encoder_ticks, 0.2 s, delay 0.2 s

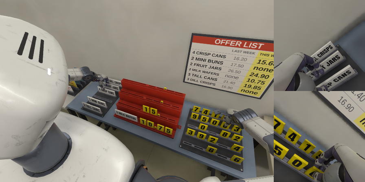R joints 74 59 -100 79 -121 30 -139, 642 -406 862, 4 0 -100, 100 0 4, 2, tips 15 38 124, 24 55 126, 6 55 125, -10 40 64, -21 39 58. L joints 80 63 -105 83 62 -31 39, 631 414 887, 4 0 -100, -100 1 -4, 26, tips 15 -27 124, 24 -68 125, 6 -68 125, -10 -40 66, -21 -39 60. Torso joints 744. Base. Camera 25 -206 1571, 64 37 -67, 44 -90 -8
2892,2722,905,2946,673,2394,464,2,15,38,124,24,55,126,6,55,125,-10,40,64,-21,39,58,2956,2759,857,2992,2754,1691,2491,26,15,-27,124,24,-68,125,6,-68,125,-10,-40,66,-21,-39,60,744,0,0,2048

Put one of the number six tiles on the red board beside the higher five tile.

2913,2736,911,2969,687,2419,452,0,16,45,122,23,53,125,6,53,124,-10,40,60,-20,40,55,2956,2760,857,2992,2754,1691,2491,26,15,-26,124,24,-68,125,6,-68,125,-10,-40,65,-21,-39,60,744,0,0,2048
